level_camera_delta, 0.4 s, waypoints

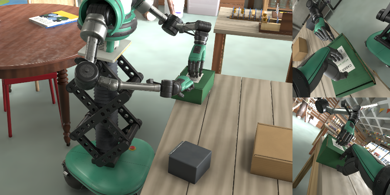R 199 847 1621, 30 83 47, 46 -56 69, 10, tips 15 29 124, 15 64 125, 6 43 74, -10 40 66, -22 39 59. L 257 812 1777, 10 98 18, 37 -21 91, 48, tips 15 -14 124, 21 -75 125, 4 -78 125, -12 -81 122, -28 -83 109. Base. Camera 1710, 1 48 88, 100 -3 0

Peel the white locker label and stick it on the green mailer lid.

R501500500500500500501t500500501i499503500m500500500r500500499l501500500 L485506465501500500510t500500500i501485500m500495501r500500500
